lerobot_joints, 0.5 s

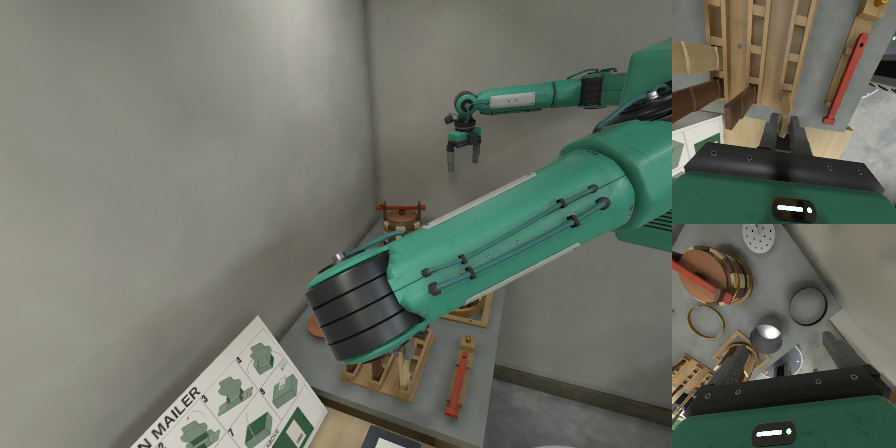R joints 78 49 -81 84 -99 89 -132, 662 -346 341, 0 -1 -100, -22 -97 1, 110. L joints 63 63 -104 114 -120 62 -9, 422 325 127, 0 0 -100, -94 -35 0, 17. Torso joints 918. Base. Camera 26 809 770, 69 -58 -44, -68 -72 -11
{"right_j1.pos": 77.6, "right_j2.pos": 49.1, "right_j3.pos": -80.8, "right_j4.pos": 84.5, "right_j5.pos": -98.6, "right_j6.pos": 89.1, "right_j7.pos": -132.3, "right_grip.pos": 100, "left_j1.pos": 62.7, "left_j2.pos": 62.7, "left_j3.pos": -104.2, "left_j4.pos": 114.1, "left_j5.pos": -120.1, "left_j6.pos": 61.7, "left_j7.pos": -8.8, "left_grip.pos": 16, "t1.pos": 917.8, "forward.pos": 0.0, "left.pos": 0.0, "turn_left.pos": 0.0}

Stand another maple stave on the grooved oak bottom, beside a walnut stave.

{"right_j1.pos": 77.6, "right_j2.pos": 49.1, "right_j3.pos": -80.8, "right_j4.pos": 84.6, "right_j5.pos": -98.6, "right_j6.pos": 89.1, "right_j7.pos": -132.2, "right_grip.pos": 100, "left_j1.pos": 64.3, "left_j2.pos": 64.0, "left_j3.pos": -103.3, "left_j4.pos": 116.5, "left_j5.pos": -118.8, "left_j6.pos": 63.8, "left_j7.pos": -9.1, "left_grip.pos": 0, "t1.pos": 917.9, "forward.pos": 0.0, "left.pos": -0.1, "turn_left.pos": 0.0}
